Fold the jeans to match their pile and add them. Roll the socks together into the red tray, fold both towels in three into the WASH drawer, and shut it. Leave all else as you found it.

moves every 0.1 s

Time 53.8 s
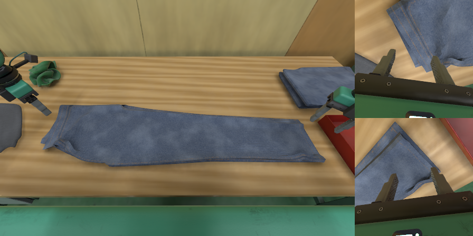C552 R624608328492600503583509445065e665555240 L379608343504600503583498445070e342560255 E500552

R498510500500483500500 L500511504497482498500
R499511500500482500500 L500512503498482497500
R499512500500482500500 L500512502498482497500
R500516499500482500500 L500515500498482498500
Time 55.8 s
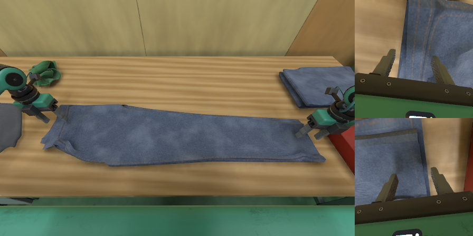C552 R623628329491600500600509500065e664558244 L378629345509600500600491501070e342564258 E500552

R500506499 L500506499
R500507499 L500507499
R500507499 L500507499
R500507499 L500507499
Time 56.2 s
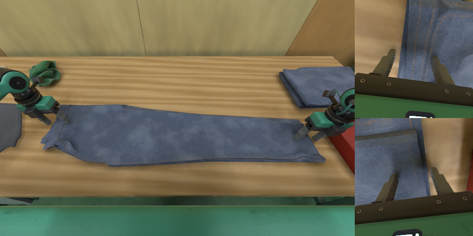C552 R623631329491600500600509500065e664558245 L378631345509600500600491501070e342564258 E500552

R500506499 L500506500
R500504499 L500504500
R500502499 L500502499
hold
hold
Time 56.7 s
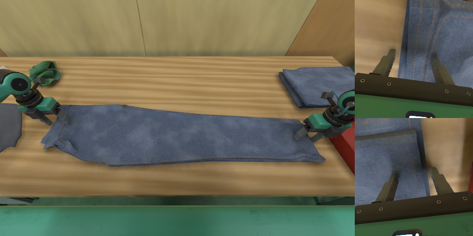C551 R623633329491600500600509500065e664559245 L378633345509600500600491501070e342565258 E500552

R499501499500500500497 L501502499500500500497
R498501499 L502502499
L503502499500500500497
R497501499500499500497 L504502499
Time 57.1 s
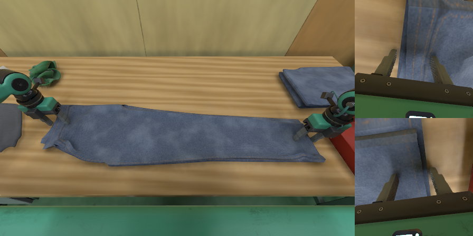C551 R623633329492600500600508500063e664559245 L379633345508600500600492501066e342565258 E500552

R496501499 L503502499500500500497
R497501500500500500497 L503502499
R497501500 L503503499499500500497
R497501499500500501497 L503503499
